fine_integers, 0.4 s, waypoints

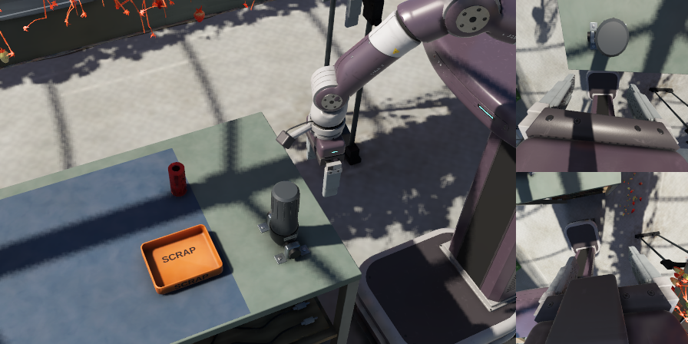R 287 -291 357, 0 0 -100, 0 -100 0, 94. L 483 9 213, 0 1 -100, -17 -98 -1, 94. Base. Camera 999 801 1278, -28 -60 -75, -91 42 0
28729,-29141,35746,-31414,-1,-56,9400,48337,858,21280,-31226,2743,50,9400,0,0,0

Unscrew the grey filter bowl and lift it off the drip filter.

29846,-29359,35412,-31395,-2,97,9400,49318,667,20816,-31216,2734,205,9400,6133,-1270,-1
